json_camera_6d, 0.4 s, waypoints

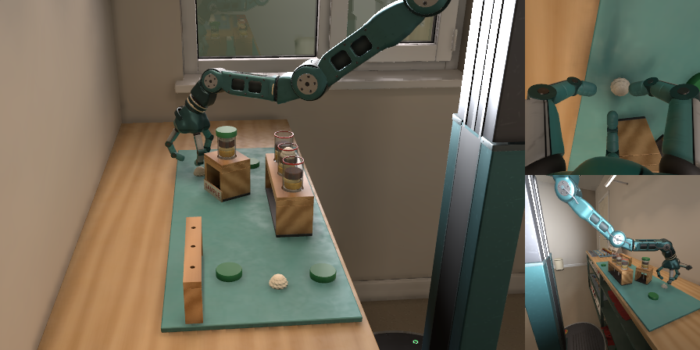R -192 -40 1700, 0 92 40, 99 4 -10, 52, tips 0 -34 139, 30 17 139, -30 17 139. Base. Camera 703, 0 -92 -40
{"arm": {"position": [-0.192, -0.040, 1.700], "rotation": [0.110, -0.400, 0.910, 0.994, 0.043, -0.101], "gripper": 0.052, "thumb": [0.000, -0.034, 0.139], "index": [0.030, 0.017, 0.139], "middle": [-0.030, 0.017, 0.139]}, "base": [0.000, 0.000, 0.000]}

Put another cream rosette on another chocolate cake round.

{"arm": {"position": [-0.193, -0.007, 1.716], "rotation": [0.110, -0.399, 0.910, 0.994, 0.052, -0.098], "gripper": 0.051, "thumb": [0.000, -0.032, 0.137], "index": [0.029, 0.017, 0.138], "middle": [-0.029, 0.017, 0.138]}, "base": [0.000, 0.000, 0.000]}
